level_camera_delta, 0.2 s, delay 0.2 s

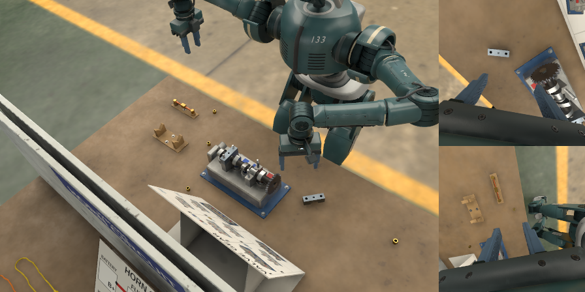R -213 827 1174, 0 100 0, 67 0 74, 40. L 103 973 723, -2 100 0, -100 -2 1, 87. Base. Camera 1141, -11 76 64, 99 14 0

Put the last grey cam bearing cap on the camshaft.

R500500500 L545572476499486500500 B500500500
